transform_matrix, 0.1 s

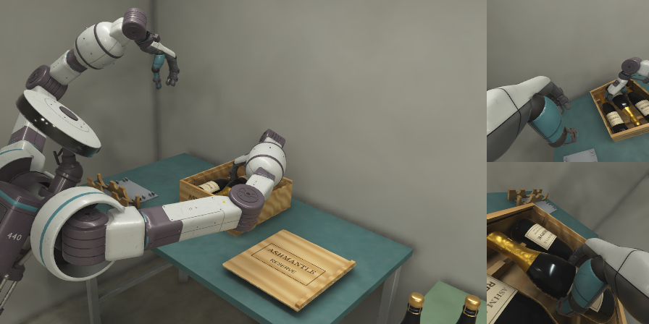R 932 -9 93, 0 2 -100, 0 100 2, 79, tips 20 6 153, 29 105 155, 6 106 155. L 695 201 524, 2 -1 -100, -99 -15 -2, 46, tips 21 -25 153, 30 -92 155, 6 -91 154. Base. Camera -406 -1176 930, 69 61 -38, 67 -74 4
right matrix: -1.000 0.003 0.004 0.932 0.003 1.000 0.020 -0.009 -0.004 0.020 -1.000 0.093; gripper: 0.079; thumb: 0.020 0.006 0.153; index: 0.029 0.105 0.155; middle: 0.006 0.106 0.155
left matrix: 0.146 -0.989 0.017 0.695 -0.989 -0.146 -0.007 0.201 0.009 -0.016 -1.000 0.524; gripper: 0.046; thumb: 0.021 -0.025 0.153; index: 0.030 -0.092 0.155; middle: 0.006 -0.091 0.154
base: 0.000 0.000 0.000

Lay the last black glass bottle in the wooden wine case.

right matrix: -1.000 0.004 0.006 0.930 0.004 1.000 0.020 -0.010 -0.006 0.020 -1.000 0.088; gripper: 0.064; thumb: 0.022 0.035 0.151; index: 0.029 0.088 0.154; middle: 0.006 0.097 0.153
left matrix: 0.146 -0.989 0.019 0.693 -0.989 -0.146 -0.006 0.201 0.009 -0.017 -1.000 0.525; thumb: 0.021 -0.024 0.153
